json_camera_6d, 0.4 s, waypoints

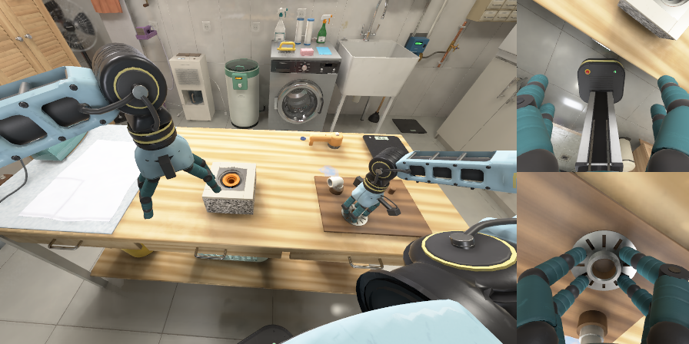R 324 132 655, 0 69 72, -89 33 -31, 34, tips 19 -25 131, 19 25 131, -19 25 131, -19 -25 131. L -153 42 397, 0 69 72, 89 -33 32, 112, tips 19 66 131, 19 -66 131, -19 -66 131, -19 66 131. Base. Camera 592, 0 -69 -72
{"right": {"position": [0.324, 0.132, 0.655], "rotation": [0.455, 0.645, -0.614, -0.891, 0.329, -0.314], "gripper": 0.034, "thumb": [0.019, -0.025, 0.131], "index": [0.019, 0.025, 0.131], "middle": [-0.019, 0.025, 0.131], "ring": [-0.019, -0.025, 0.131]}, "left": {"position": [-0.153, 0.042, 0.397], "rotation": [-0.456, -0.641, 0.617, 0.890, -0.328, 0.317], "gripper": 0.112, "thumb": [0.019, 0.066, 0.131], "index": [0.019, -0.066, 0.131], "middle": [-0.019, -0.066, 0.131], "ring": [-0.019, 0.066, 0.131]}, "base": [0.000, 0.000, 0.000]}

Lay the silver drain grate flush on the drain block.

{"right": {"position": [0.323, 0.132, 0.655], "rotation": [0.455, 0.645, -0.614, -0.890, 0.329, -0.314], "gripper": 0.021, "thumb": [0.019, -0.018, 0.131], "index": [0.019, 0.018, 0.131], "middle": [-0.019, 0.018, 0.131], "ring": [-0.019, -0.017, 0.131]}, "left": {"position": [-0.153, 0.042, 0.397], "rotation": [-0.456, -0.642, 0.617, 0.890, -0.328, 0.316], "gripper": 0.112, "thumb": [0.019, 0.066, 0.131], "index": [0.019, -0.066, 0.131], "middle": [-0.019, -0.066, 0.131], "ring": [-0.019, 0.066, 0.131]}, "base": [0.000, 0.000, 0.000]}
